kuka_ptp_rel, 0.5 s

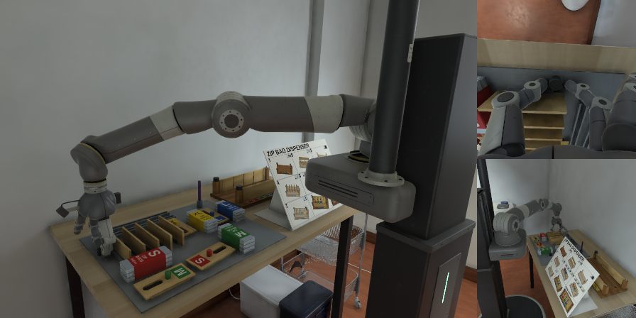R joints -61 82 -14 31 -8 80 20, 478 641 30, 0 0 -100, 98 18 0, 33, tips 0 -30 176, 30 125 157, 0 27 178, -30 124 157. Torso joints 763. Base. Camera -404 749 493, 81 -54 -24, -55 -84 2

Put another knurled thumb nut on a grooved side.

PTP_REL {A1 0.07, A2 0.23, A3 -0.03, A4 -0.48, A5 -0.09, A6 0.29, A7 -0.07}
GRIP(8.8)
SET_thumb({thumb_x 0.0, thumb_y 6.8, thumb_z 0.2})
SET_middle({middle_x 0.0, middle_y -8.9, middle_z -0.1})
